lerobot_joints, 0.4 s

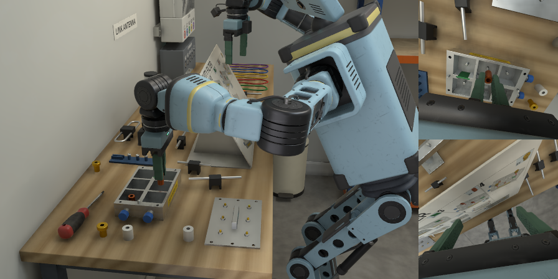R joints 143 4 -79 92 -64 101 -87, 379 52 1134, 0 0 -100, 0 -100 0, 110. L joints 89 97 -56 106 -85 93 26, 369 557 957, 0 -1 -100, -28 96 -1, 15. Torso joints 390. Base. Camera -149 1353 1468, 40 -82 -41, -90 -43 -1
{"right_j1.pos": 143.4, "right_j2.pos": 4.3, "right_j3.pos": -78.6, "right_j4.pos": 92.0, "right_j5.pos": -63.9, "right_j6.pos": 101.3, "right_j7.pos": -87.2, "right_grip.pos": 100, "left_j1.pos": 89.1, "left_j2.pos": 97.0, "left_j3.pos": -56.5, "left_j4.pos": 106.2, "left_j5.pos": -84.7, "left_j6.pos": 93.2, "left_j7.pos": 26.5, "left_grip.pos": 13, "t1.pos": 390.1, "forward.pos": 0.0, "left.pos": 0.0, "turn_left.pos": 0.0}

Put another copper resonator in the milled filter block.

{"right_j1.pos": 143.4, "right_j2.pos": 4.3, "right_j3.pos": -78.6, "right_j4.pos": 92.0, "right_j5.pos": -63.9, "right_j6.pos": 101.3, "right_j7.pos": -87.2, "right_grip.pos": 100, "left_j1.pos": 88.8, "left_j2.pos": 97.0, "left_j3.pos": -56.8, "left_j4.pos": 106.3, "left_j5.pos": -84.9, "left_j6.pos": 92.4, "left_j7.pos": 26.6, "left_grip.pos": 0, "t1.pos": 390.1, "forward.pos": 0.0, "left.pos": 0.1, "turn_left.pos": 0.0}
